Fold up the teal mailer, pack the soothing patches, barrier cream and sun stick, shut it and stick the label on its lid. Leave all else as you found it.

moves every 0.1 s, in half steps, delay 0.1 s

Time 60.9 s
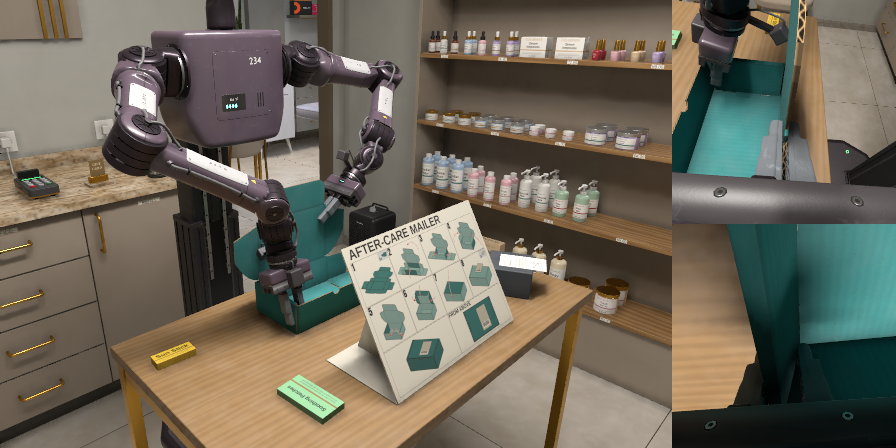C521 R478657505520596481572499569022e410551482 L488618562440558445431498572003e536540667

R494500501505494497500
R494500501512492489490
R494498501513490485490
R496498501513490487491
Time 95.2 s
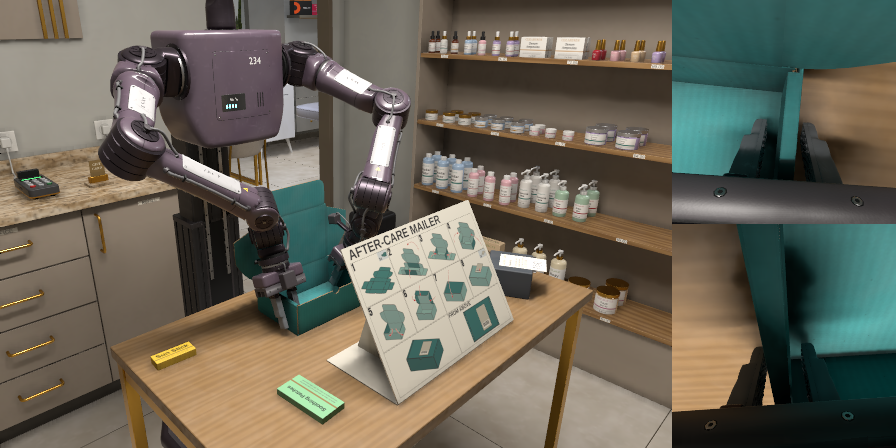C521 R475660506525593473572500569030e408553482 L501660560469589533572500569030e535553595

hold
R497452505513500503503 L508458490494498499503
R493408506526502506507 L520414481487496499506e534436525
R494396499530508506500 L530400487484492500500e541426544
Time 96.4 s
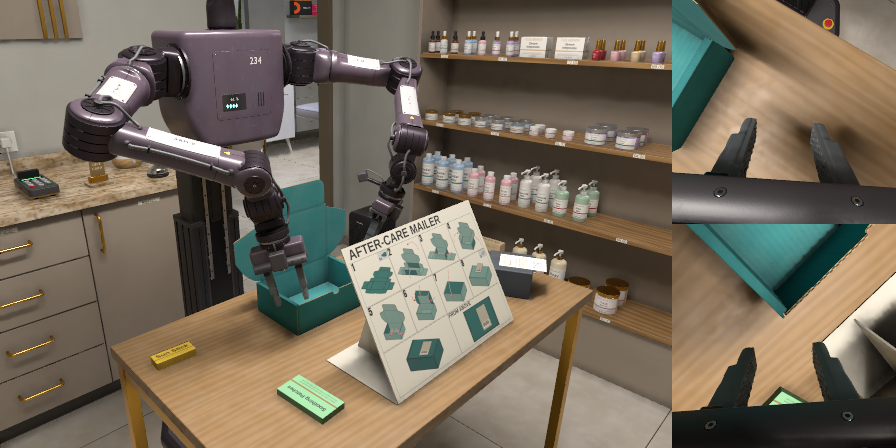C521 R477638493524597493597476504053e394543477 L524639582464593506531505595052e547536639

R511502457512562491505 L551504591503456497504
R509502457513562493500 L553504589503458495500
R509502457513562493504 L553504589503458495504
R509504457512562491500 L553504589503458497500
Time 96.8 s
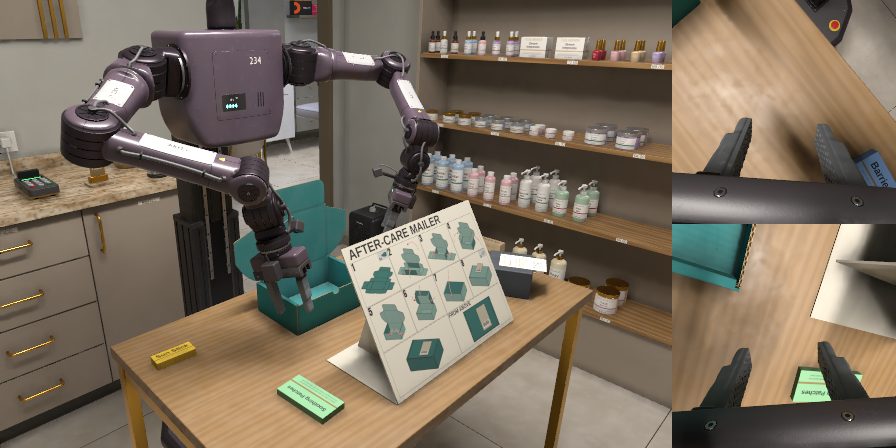C521 R480639483526596491585472456062e392546478 L536640602466594497498503600060e541533660

R509502457512562491504 L555504588503458497504
R507502457512562491500 L554504586503458495500
R507502457512562491505 L553504589503458495503
R509502457512560491500e513508503 L553504589503458497500
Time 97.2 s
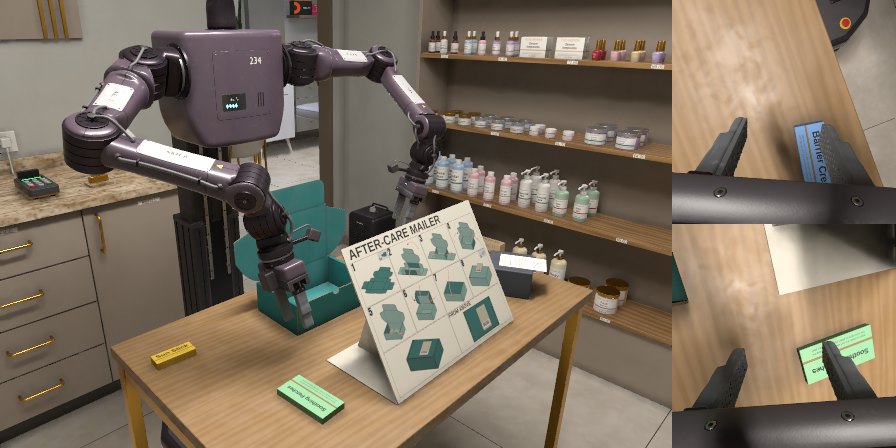C521 R482640472527595486547474416071e392550479 L551641624472595487462501593067e530529677

R509502457512560491504 L550504583503460497500
R506504456512562491500 L530502551502476498500
R506504456513562493504 L508500517502492498500
R506502456513562493500 L498498498
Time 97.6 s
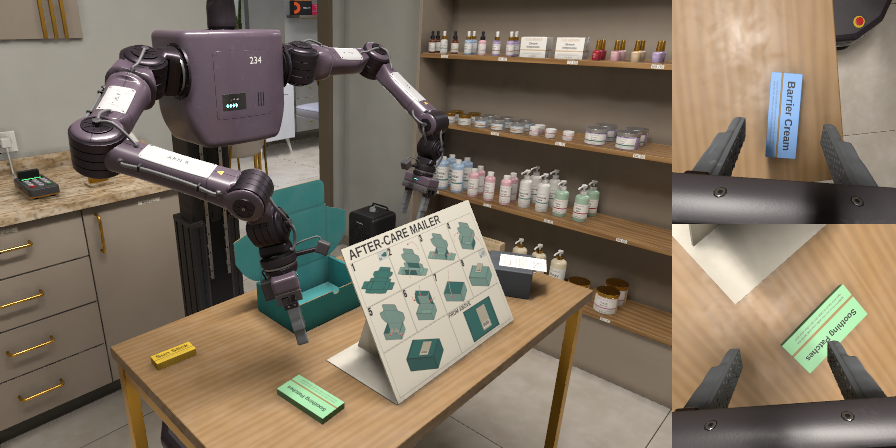C521 R485640463526595483502482402079e395553480 L558642636476596484445500584067e527528681

R507502457512562491505
R507502459512562491500
R505502458512562491504
R507502459512560491500
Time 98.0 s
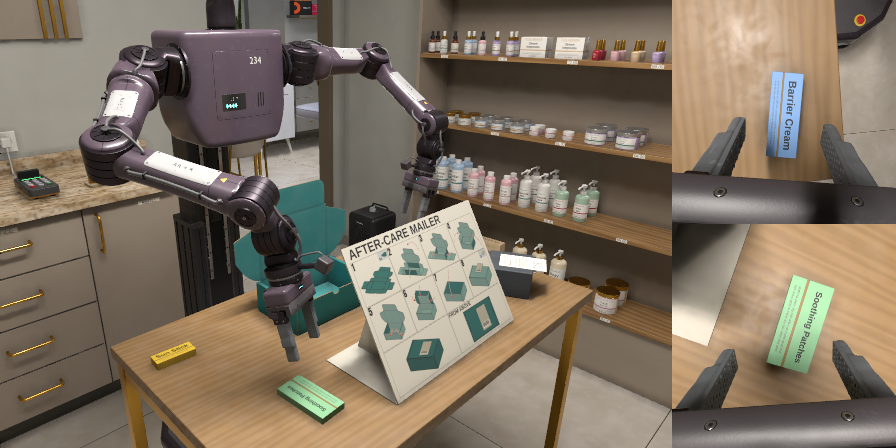C521 R486641454523595481460492409088e398555481 L558642635476596484445500584067e527528681

R506502462512556491500e532502505
R501502477507536494500e523500503
R500498492
R496498499
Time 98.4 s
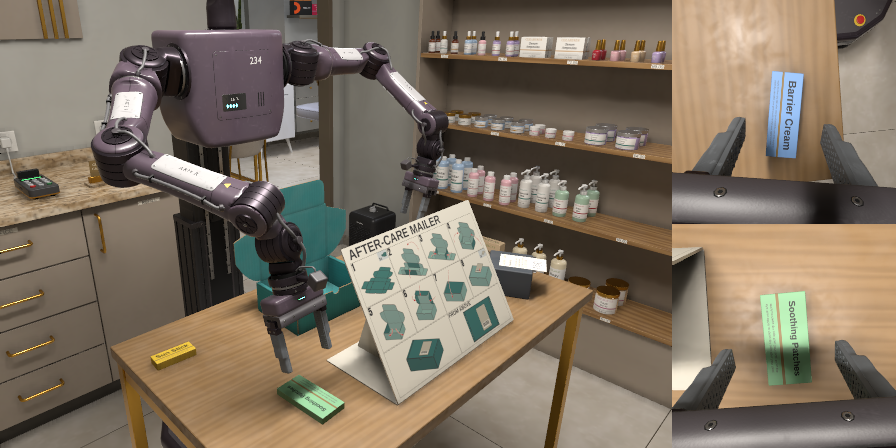C521 R488642448522596480432500427088e403556483 L558642635476596484445500584067e527528681

hold
hold
hold
hold
hold
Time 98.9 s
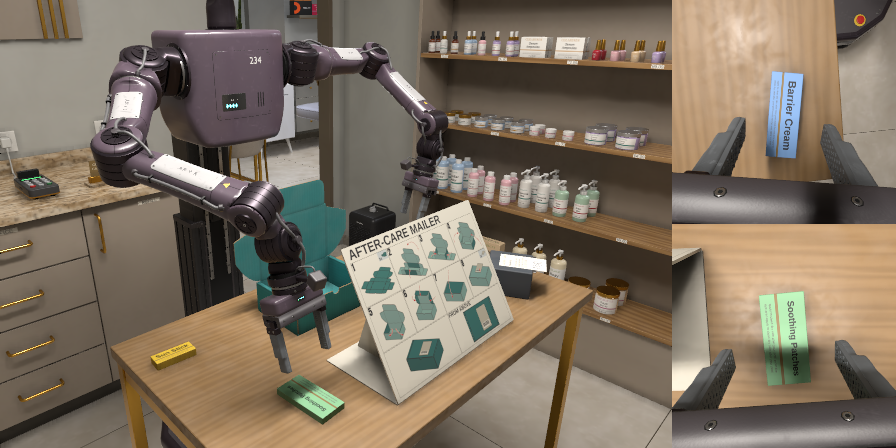C521 R488642448522595480432500427088e403556483 L558642635476596484445500584067e527528681

hold
R494532501
R492566502
R496578501502500502500
R502572498
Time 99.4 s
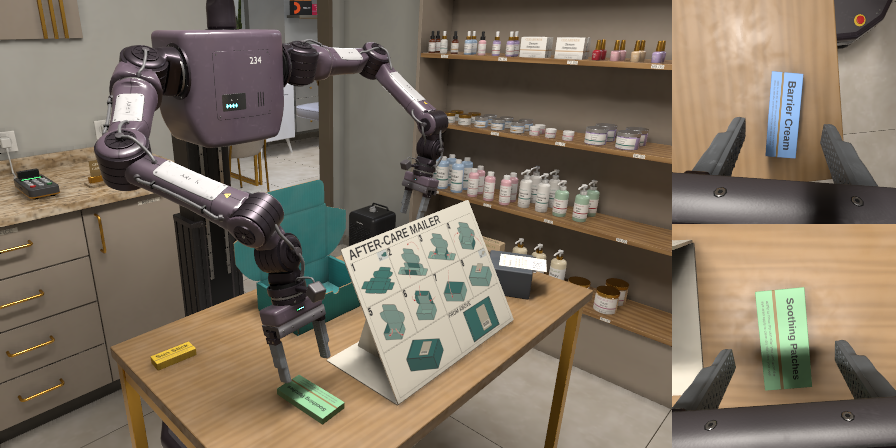C521 R487649448522596480432500427088e404559484 L558642635476596484445500584067e527528681

R505556495
R505538495
R502518498
hold
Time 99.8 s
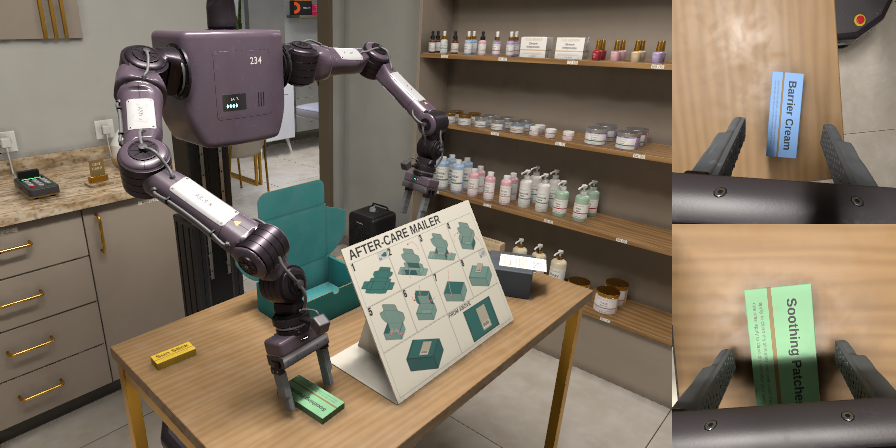C521 R489662446521596481432500427088e411564488 L558642635476596484445500584067e527528681

hold
R496498499500500498460
R496498501500500500460
R496498501500500500460
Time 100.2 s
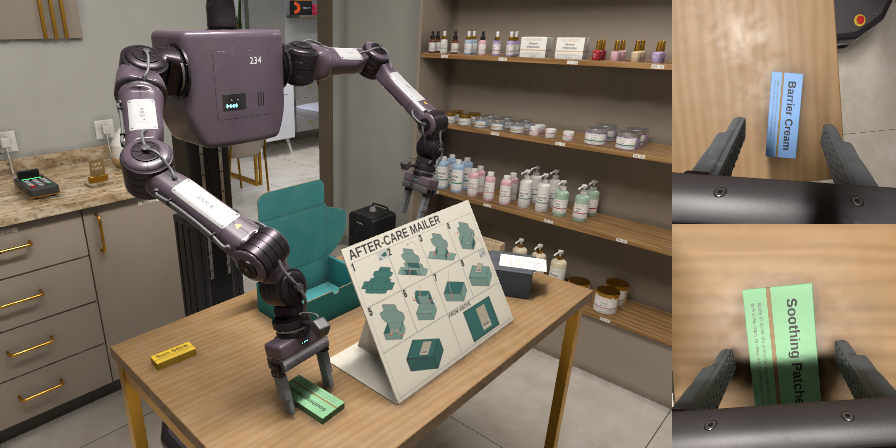C521 R488663446521596481432500427088e411564489 L558642635476596484445500584067e527528681

hold
R496498501500500500460
R498498500500500500460
R498498500500500500490
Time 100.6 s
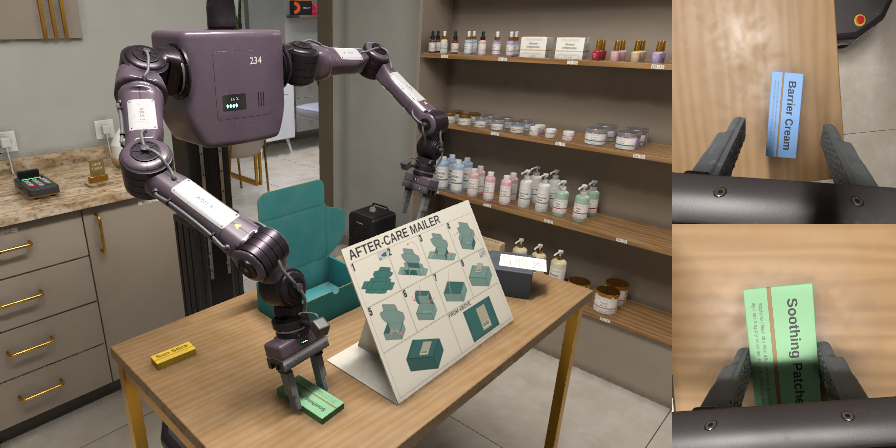C521 R488663446521596481432500427057e411564489 L558642635476596484445500584067e527528681

R498498500500500500490
R496492501500500500490
R496462501
R498430500
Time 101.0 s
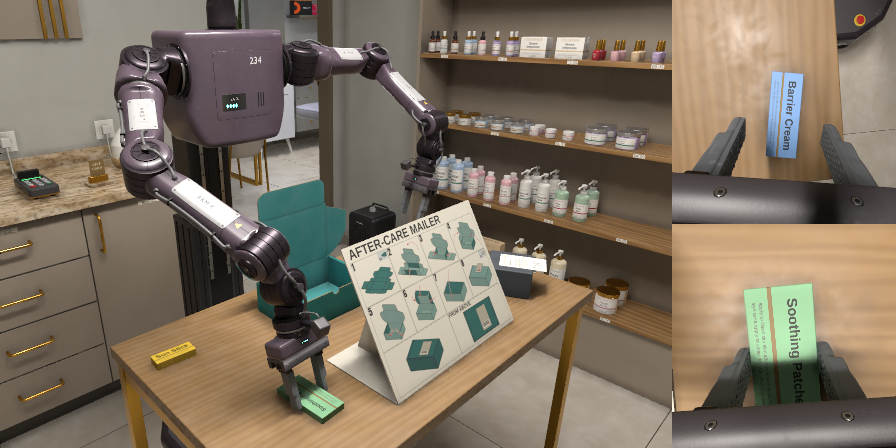C521 R488661446521596481432500427056e409563487 L558642635476596484445500584067e527528681

R498414500e481466478
R496420501e487466480
R496452501500500500500
R498484500
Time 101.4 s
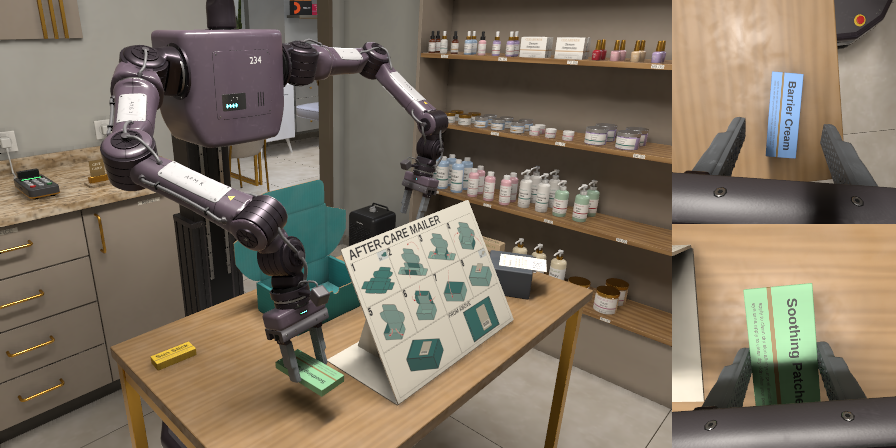C521 R488646446521596480432500427056e405558484 L558642635476596484445500584067e527528681

hold
hold
R499488543497474497500
R500476584495448495500
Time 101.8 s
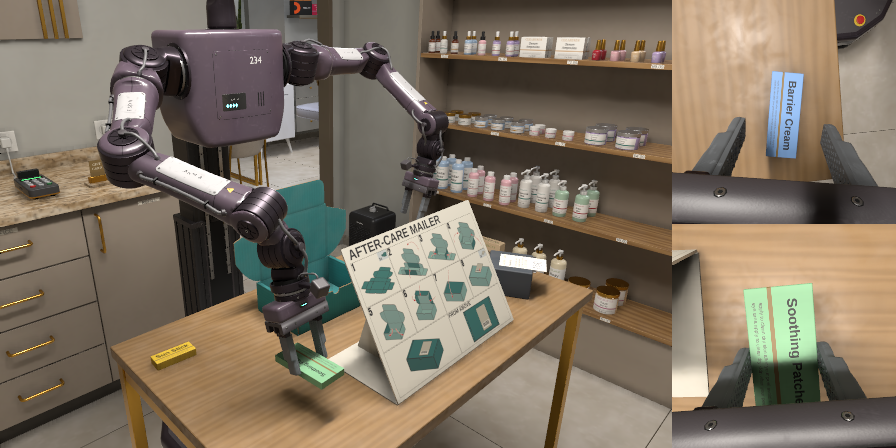C521 R489644446521596480432500427056e405557483 L558642635476596484445500584067e527528681

R498474599495440495500
R500474598497438495500
R502476600496438493500
R502476598496440493500
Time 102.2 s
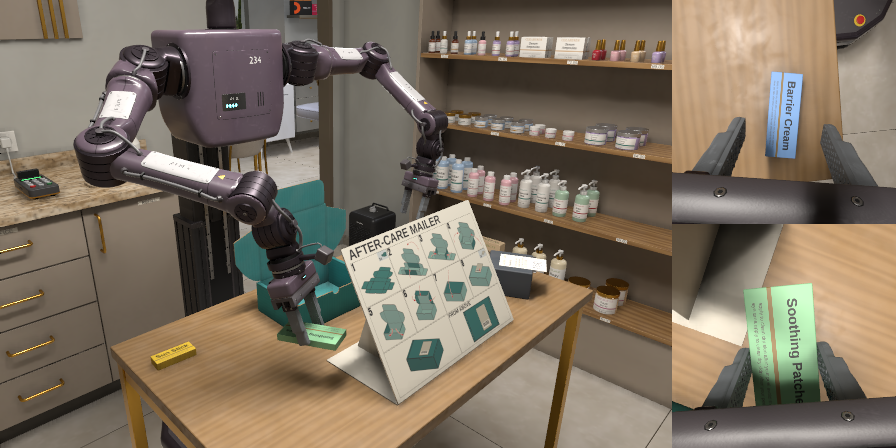C521 R490638469533594489475498403056e393556481 L558642635476596484445500584067e527528681

R500476598495440495500e488488494
R500474598495438495500
R500474598497438495500
R498476599497440495500
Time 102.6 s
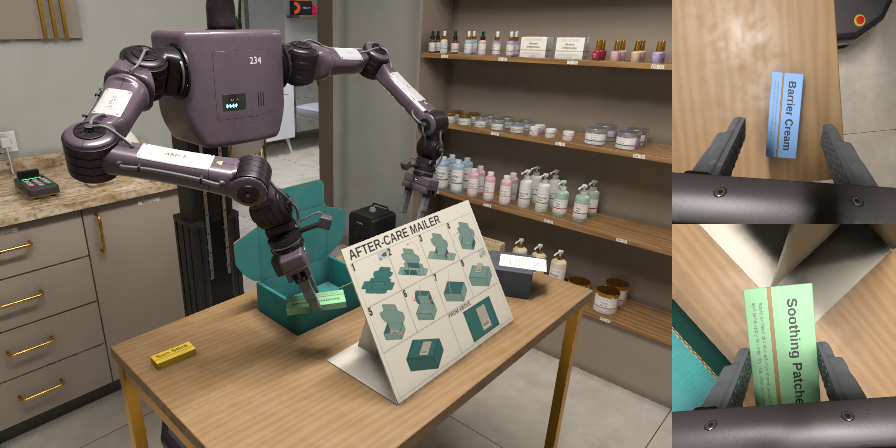C521 R490633488539592501515494401056e390554481 L558642635476596484445500584067e527528681

R498474599494440493500
R497476595494440493500
R497484577497440495500
R495496559497438495500e528492498
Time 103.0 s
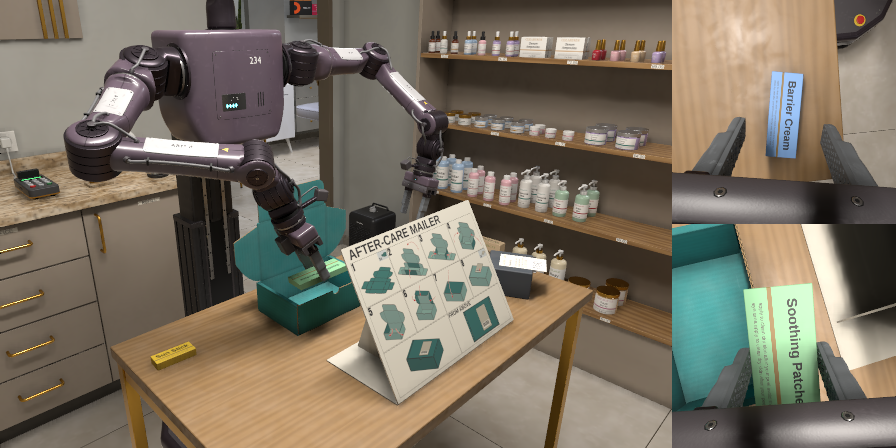C521 R491628510539591515558489419056e392553480 L558642635476596484445500584067e527528681

R495504540495440495500e528490498
R494508530494440493500e527494500
R492510528496440493500e531494501
R492510526495440495500
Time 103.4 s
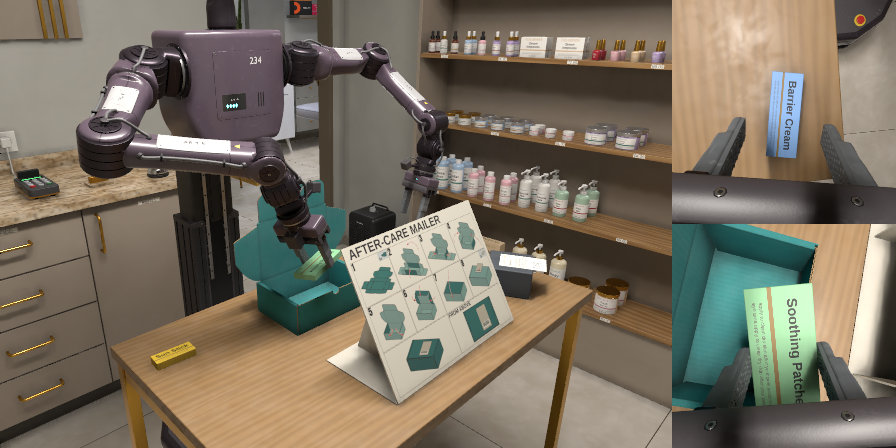C521 R490629520532590529588483455056e398552480 L558642635476596484445500584067e527528681

R492510526495440495500
R492510526494440493500
R493510524494440493500
R491510523495440495500
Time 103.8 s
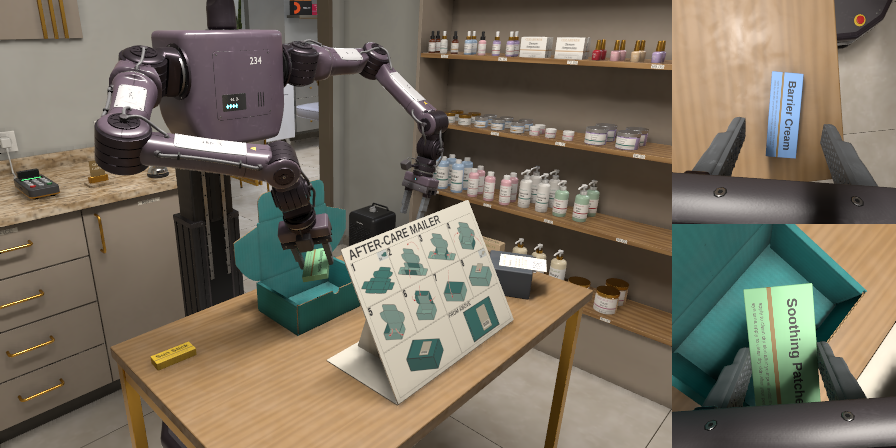C521 R489631526520590538598478500056e405550481 L558642635476596484445500584067e527528681

R491510525495440495500
R491514525495440495500
R490536521491446498500
R488560519490458502500
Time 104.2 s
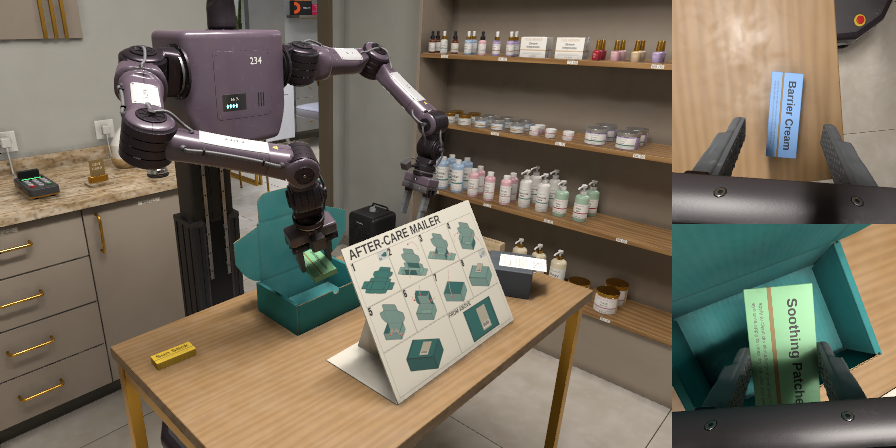C521 R488635532503592540584476549056e420548484 L558642635476596484445500584067e527528681

R489582515490474508500
R490594508488488511500
R493580504491496506500
R494558501495500503500
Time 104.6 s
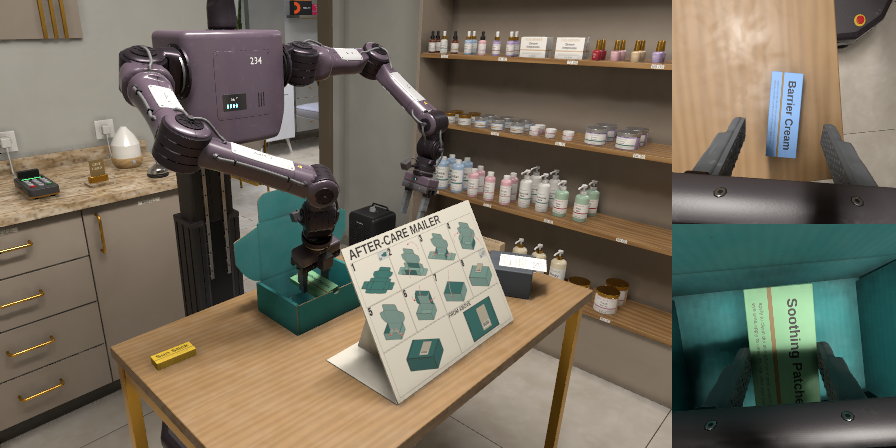C521 R486652535491594533575485564056e429553491 L558642635476596484445500584067e527528681

R496532499498500500500
R498512500500500498510
R496502501500500500508
R496500501500500500500
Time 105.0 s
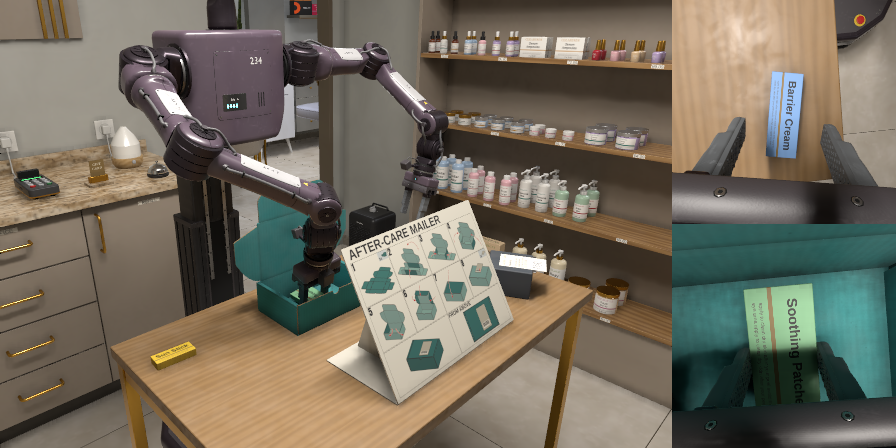C521 R486660535490595531575487565056e431557495 L558642635476596484445500584067e527528681

hold
hold
hold
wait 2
R500452498502500498500e498472484 L500532502
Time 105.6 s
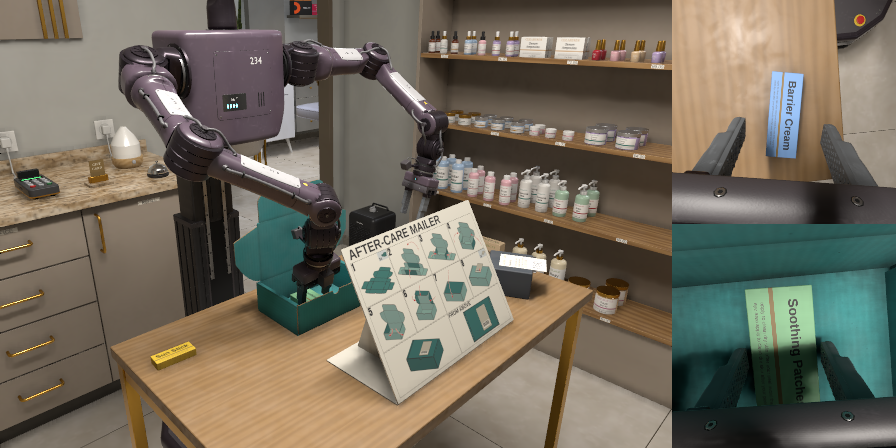C521 R486660535490595531575487565064e431557495 L558642635476596484445500584067e527528681

R503408493505500495500 L503566505
R501394487510502490500 L498576502500498502500
R492400483513508487500 L493570497
R465422465511524493500 L490552494
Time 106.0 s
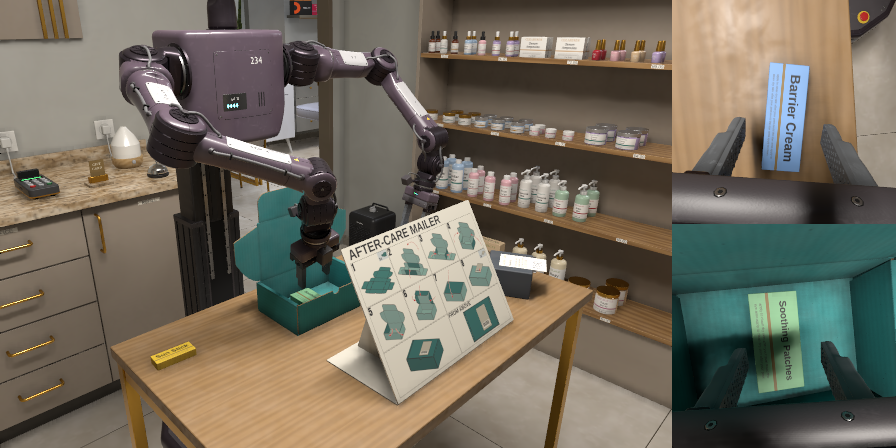C521 R487642533496593536575479563064e426550488 L559656636475595484445499583067e532531675

R437446449506540501500 L489534496500500498460
R421464442503548505500 L491516498500500498460e513504483
R417474441502550510500 L494504499500500498460e506500490
R417476441502552510500
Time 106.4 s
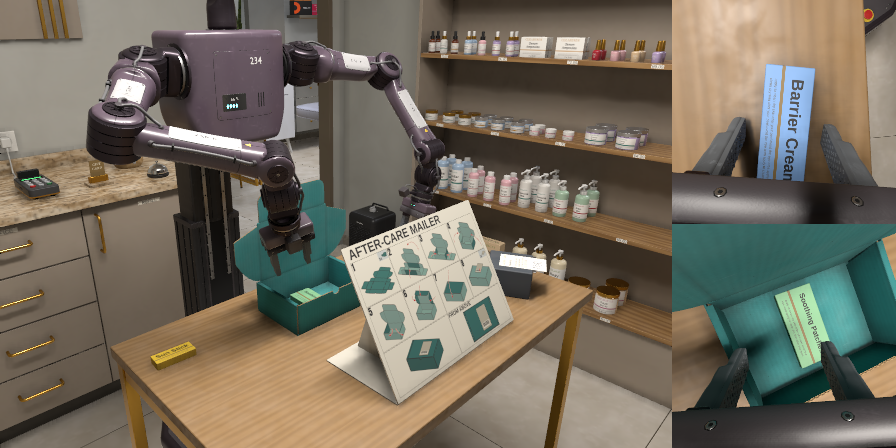C521 R473631522507592539590478537064e403545479 L557663635475596484445500583067e535535670

R417478439500552510500 L498500502500500500460
R417484439500550510500 L500498500500500500460
R417490439500550510500 L498492500500500500490
R418506436500550510500 L498460500500500500490
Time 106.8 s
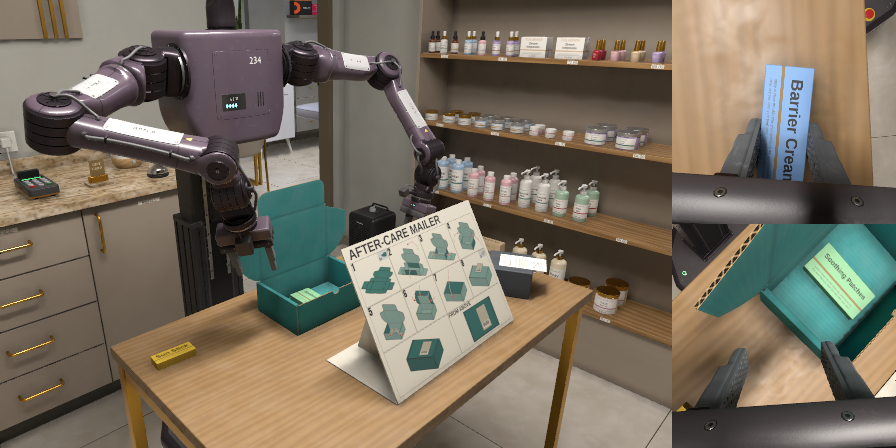C521 R455627509515593535599485498064e377541478 L557663635475596484445500583038e535535670

R417522439502550510500 L498428500500500500490
R417528439502550510500 L498414500
R417532439500548510500 L496420501
R419534440500548510500 L498452500
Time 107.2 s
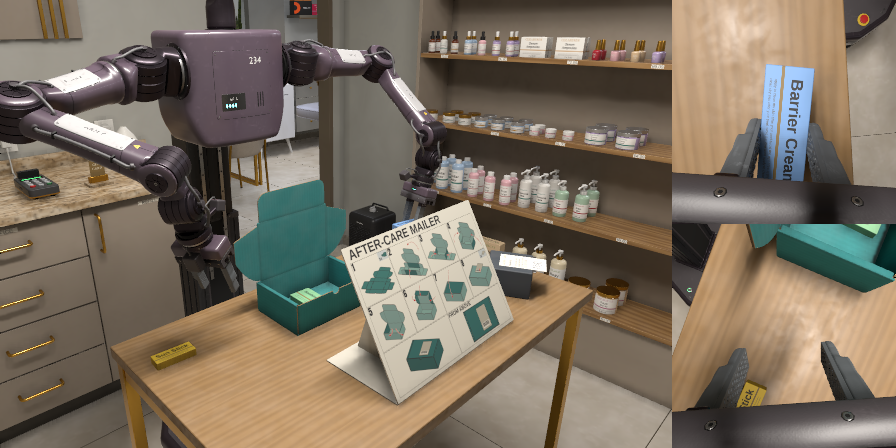C521 R436632495520594529591493460064e357537485 L557648635476596484445500583038e530530677

R421534440500548510500 L498484500
R420534438498550511500 L500498498
R423530441498546509500
R451518466499528506500
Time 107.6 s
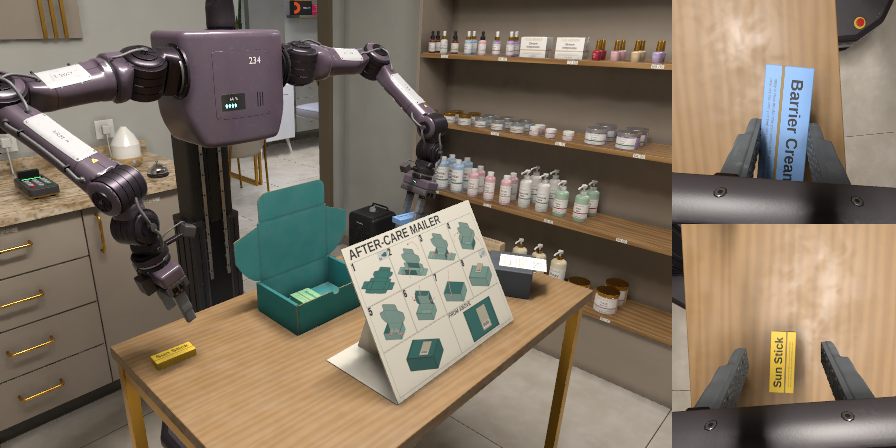C521 R419640481522595521571499429064e347533491 L557644634475596484445500583038e528529680

R482506492
hold
hold
hold
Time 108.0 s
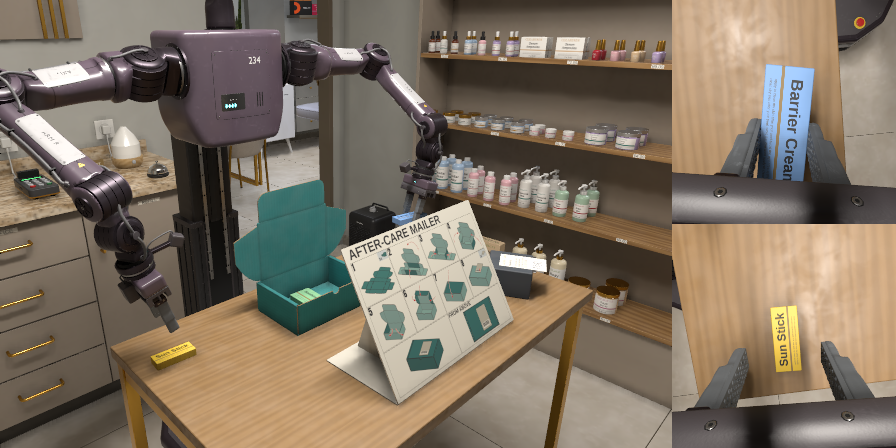C521 R415641479522596519565501424064e344532492 L557644635475596484445500583038e528529680

hold
hold
R500500502
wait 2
R498498500
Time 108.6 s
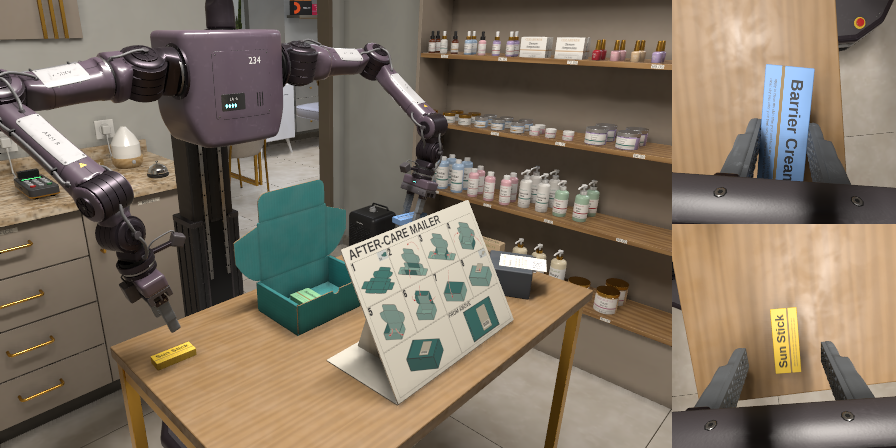C521 R415641479522596519565501424064e345532492 L557644635475596484445500583038e528529680

hold
L491492477498508500500
L480480437496522499500
L471472408496530499500
L469470400496532501500
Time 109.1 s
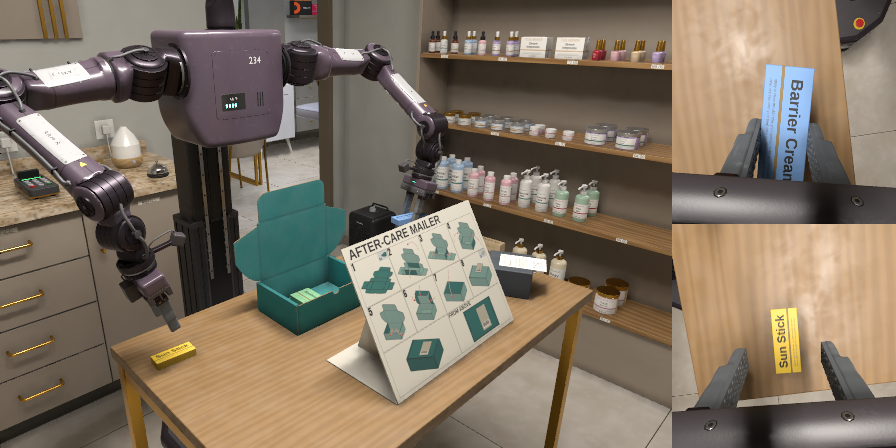C521 R415641479522596519565500424064e345532492 L554641626474595485454502589038e531529676

L469470400494532501500
L469470400494532501500
L470470402494532501500e538502440
L470470402494532501500e541502429
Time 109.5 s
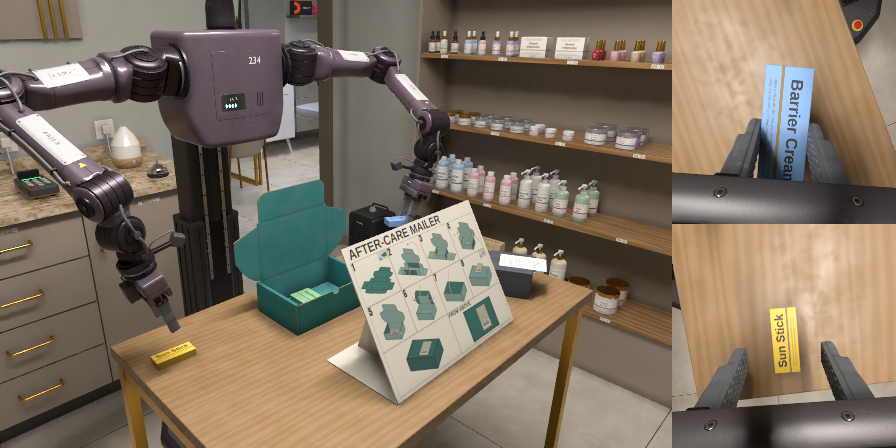C521 R415641479522596519565501424064e345532492 L548636606470595488474504597038e536531669

L470470402496532501500e538498422
L466472403496532499500e535500418
L458480407494534499500
L444492414492538502500
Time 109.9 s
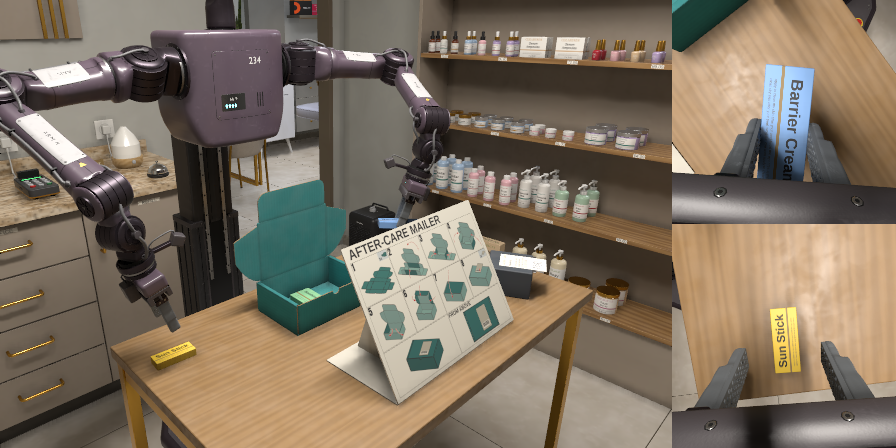C521 R415641479522596519565501424064e344532492 L542630584467594492499508600038e544531653

L429502424492538502500
L421510432494538499500
L418514436494538499500
L416516437494538501500
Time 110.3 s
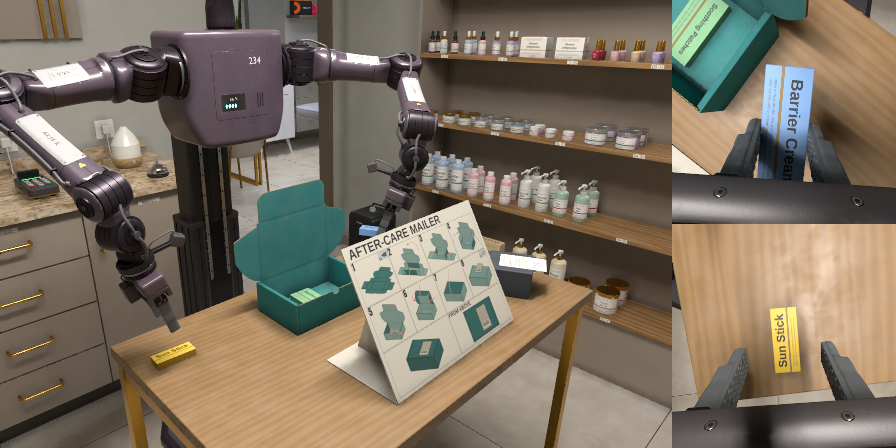C521 R415641479522596519565501424064e344532492 L527630566465594498528512595038e547533635

L418516436492538502500e496512400
L418516435492536502500
L425526441496534499500
L435548455499532496500
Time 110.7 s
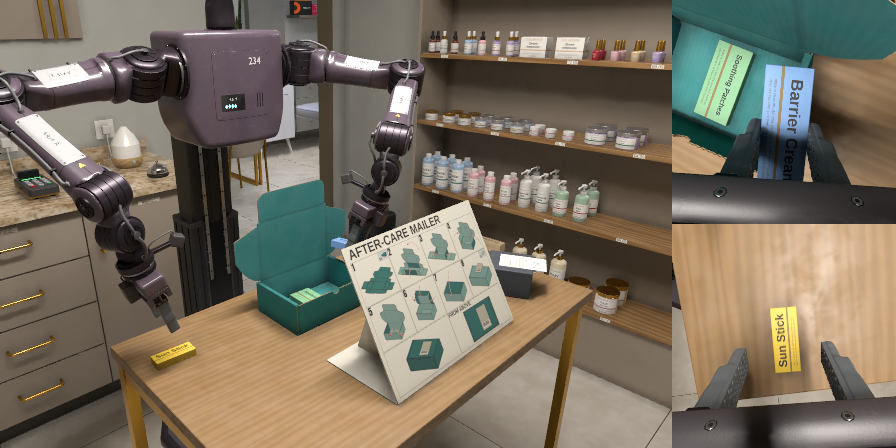C521 R415641479522596519565501424064e344532493 L508634551465593504554517582038e546536615

L453572476505526493500
L477592497508514488500
L494592510508506488500
L500572510505502493500
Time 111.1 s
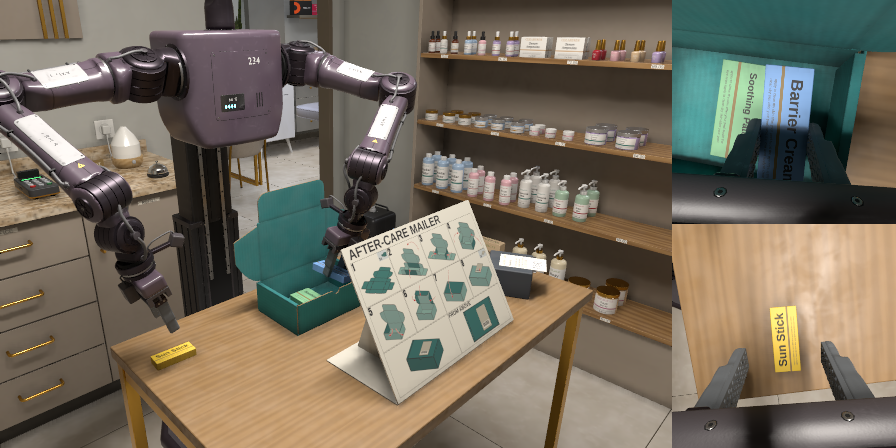C521 R415641478522596519565501424064e344532493 L498649545471595514569511571038e538545596

L498546502
L495524497
L495508497500500500510
L498500502500502500508
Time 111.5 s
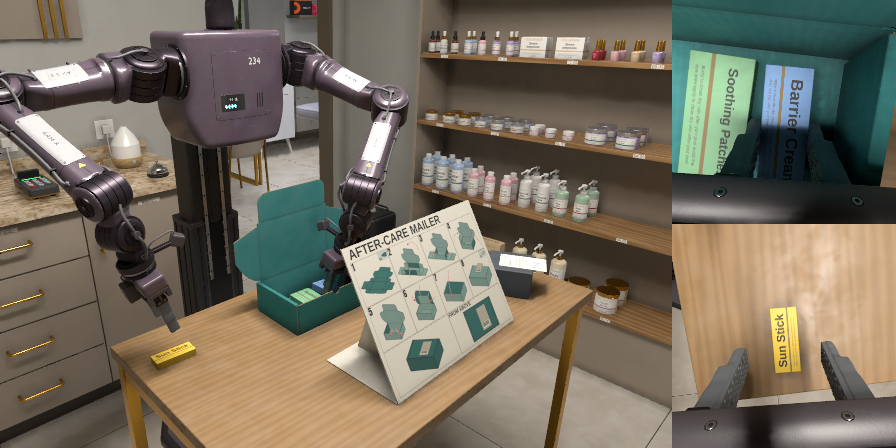C521 R415641479522596519565500424064e344532493 L497661545474595516570507571038e534551592

hold
hold
hold
L501498504
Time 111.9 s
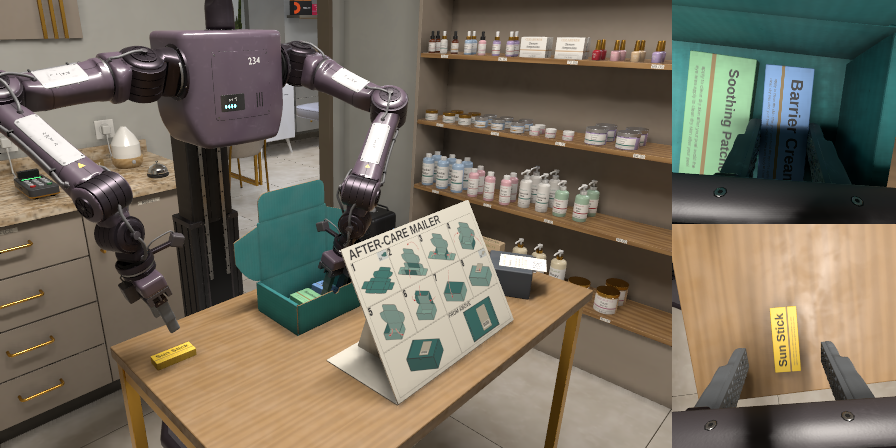C521 R415641479522596519565501424064e344532493 L497661545474595516571507570045e533551591

hold
hold
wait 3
L501498504
hold
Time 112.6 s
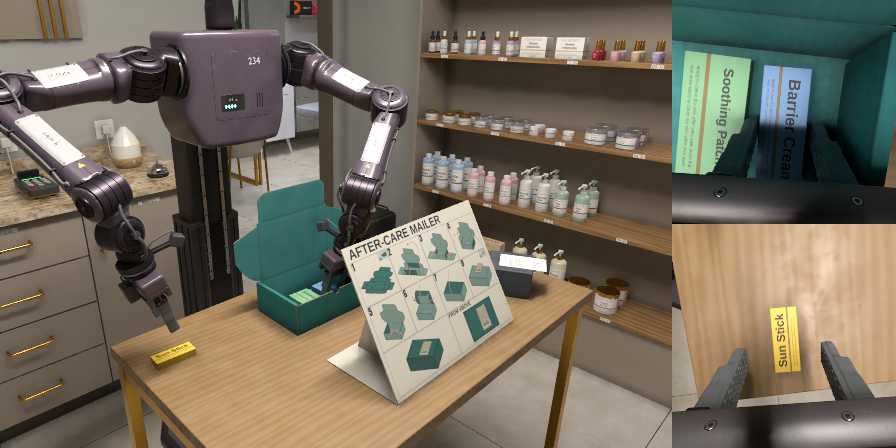C521 R415641479522596519565501424064e344532493 L497661545474595516571507570046e534551591

hold
hold
R496534501 L502454502498500500500
R496568499500502498500 L506410499495498505500
R498578502e536528479 L509394494490496510500e537442539
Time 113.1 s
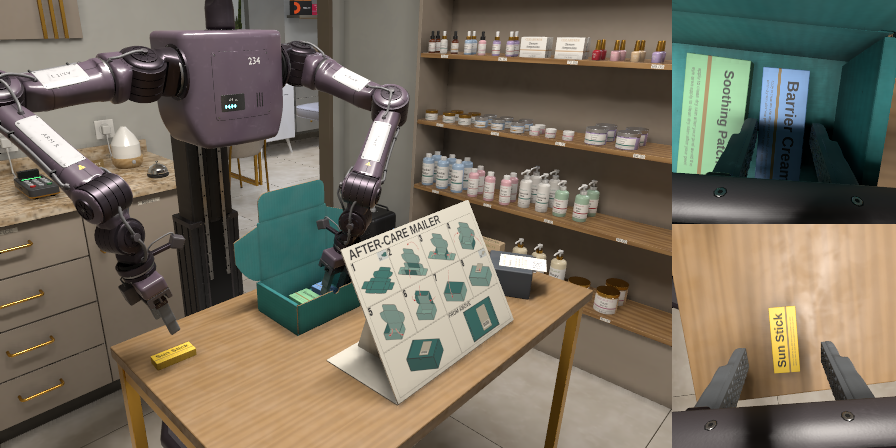C521 R415644478522596519565500424064e345533492 L497657546474595516571508570046e535549593

R503572505 L510394498487494517500
R508554506 L511396504493478524500
R507538513498500500460 L512398508500462529500
R506518507498500500460 L510400510505452530500
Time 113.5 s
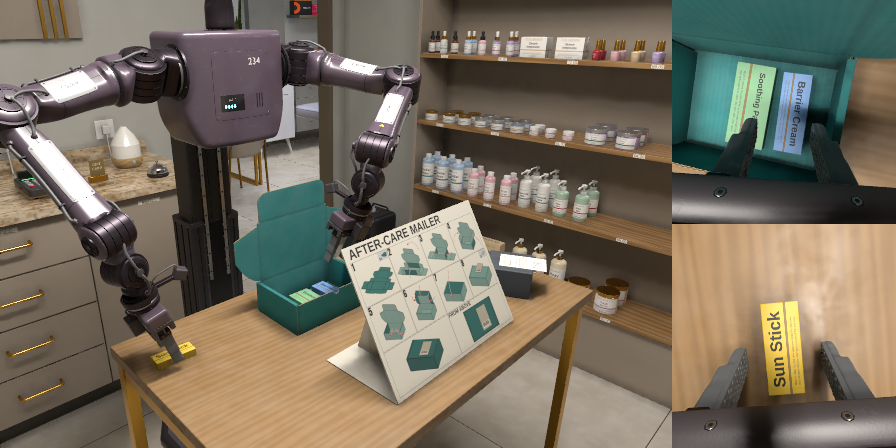C521 R415660479523595519565500424064e352539488 L500634544462592506563521575046e544538605

R499504504500500500460 L511404512507448531500
L513406511509446531500
R498498502500500500460 L513406511509446531500
R500498502500500500460 L515404511509446531500
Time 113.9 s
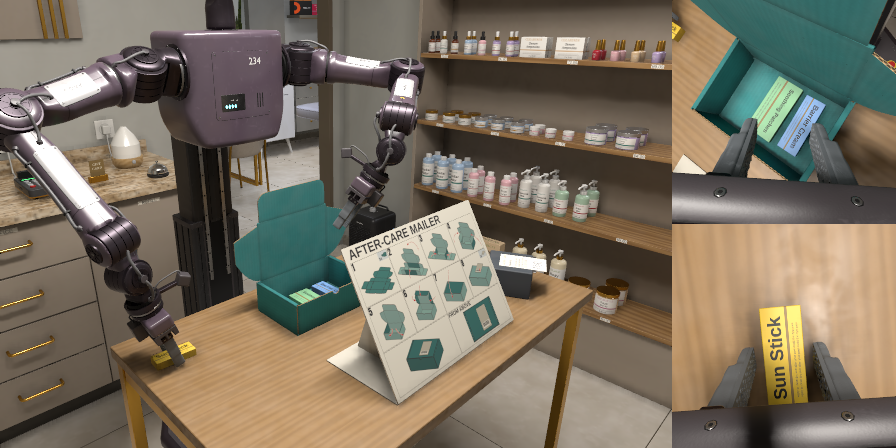C521 R416663480523595519565500424043e353541488 L502613546443582492525527593046e547535624

R500492502498500500490 L515406513507446533500e493486588
R500462502498500500490 L516414525507446533500e487488597
R500430502500500500490 L517424541509448531500
R498414502 L515448568508454527500
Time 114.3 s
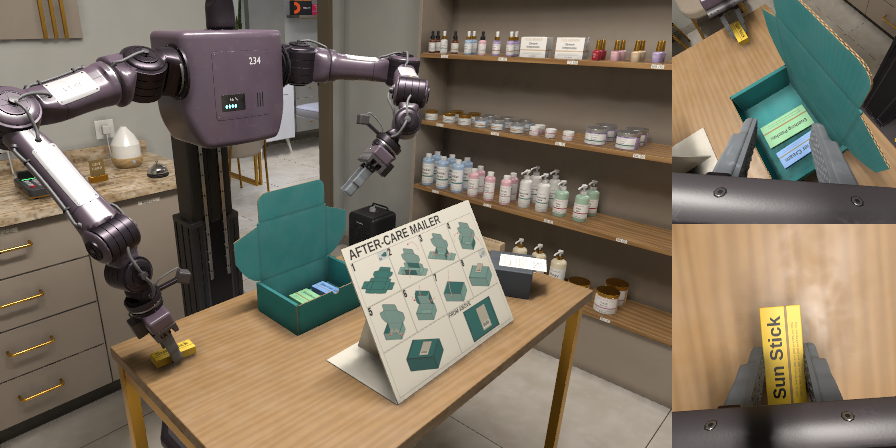C521 R416660479522596519565500424032e352539488 L506593549433568471479521596046e546533645

R499418504 L514474591505462521500
R500450502 L515488601504466520500
L515490601504468520500
L514492599504468520500
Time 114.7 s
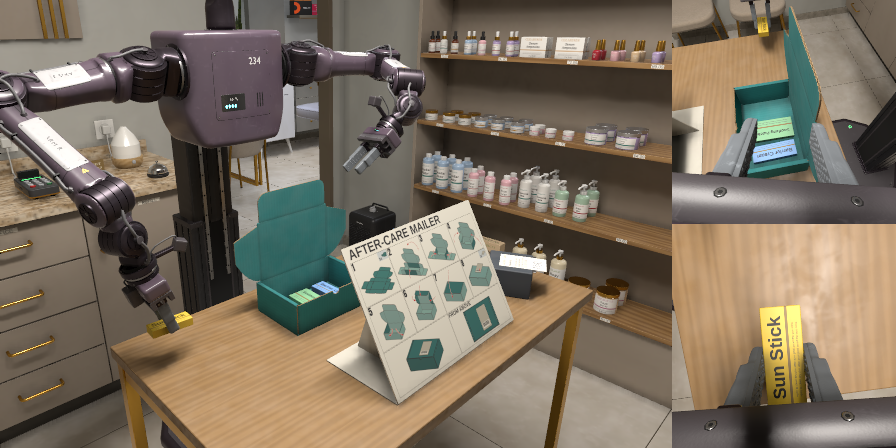C521 R416644480523596518564500424032e345533492 L510585567435559453448510585046e533529673

L512492592504470518500
L505494556503482512500
hold
hold
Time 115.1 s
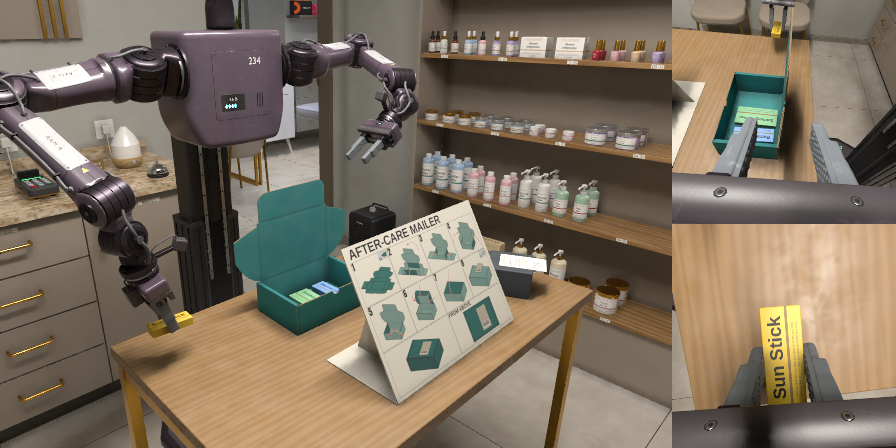C521 R416644480522596519565500424032e346533491 L512583585439553441430500572046e515521690

R500500500
L500500502
hold
R497496505
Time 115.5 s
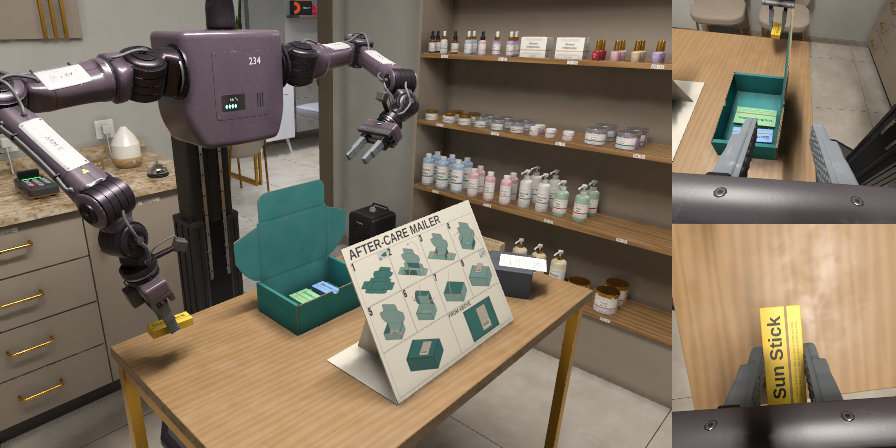C521 R416644479522596519565500424032e346533491 L513584585438553441431500572046e516521690

hold
R498498502
hold
hold
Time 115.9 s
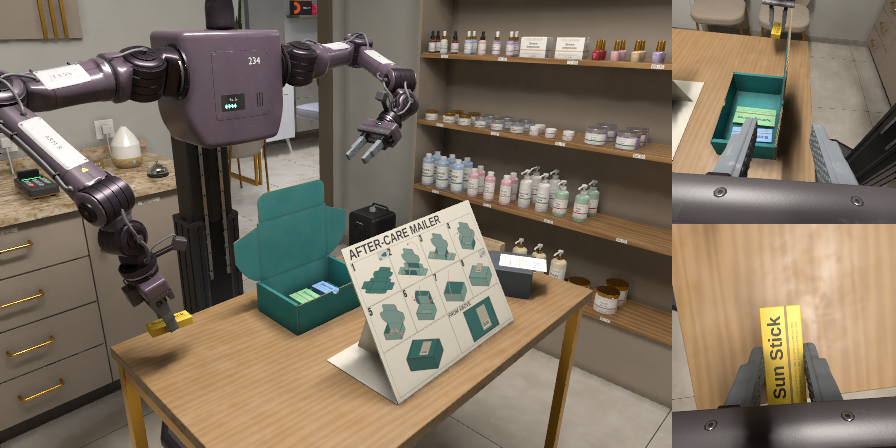C521 R416644480522596519565500424032e345533492 L513584585439553441431500572046e516521690

hold
R537488520499482496500
R578478538499464494500
R594474542499458496500
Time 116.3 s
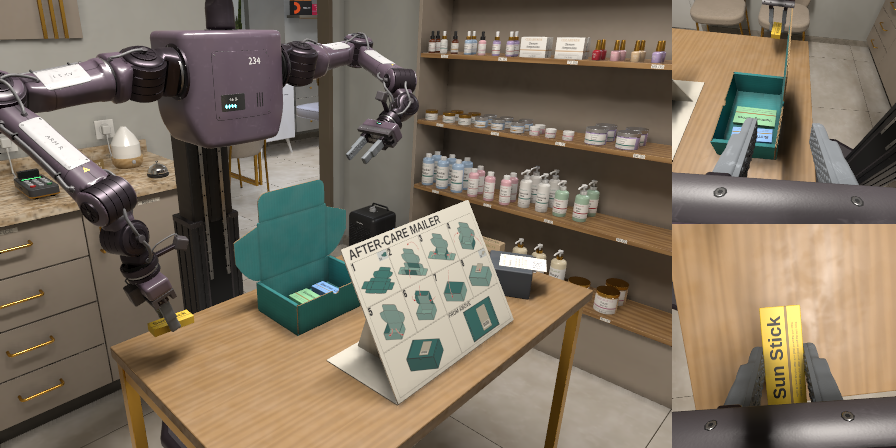C521 R419643481523595520569499427032e347534491 L512584585439553441431500572046e516521690

R594474542501458496500
R592474545501458494500e573520467
R590472545498456492500e581516469
R588472544499456494500e588512472
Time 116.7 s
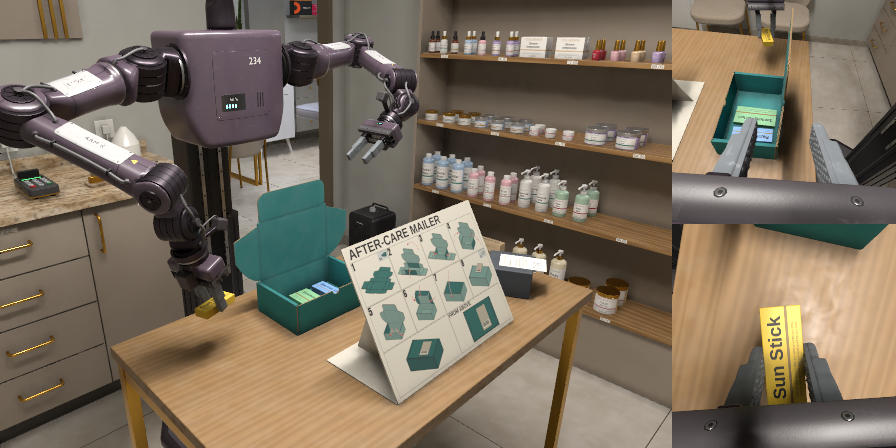C521 R443637492518594527590495457032e366540481 L513584585438553441431500572046e516520690

R587474542501458494500e595512476
R588476544501460494500e600508481
R588474544499460494500
R589474541499458494500
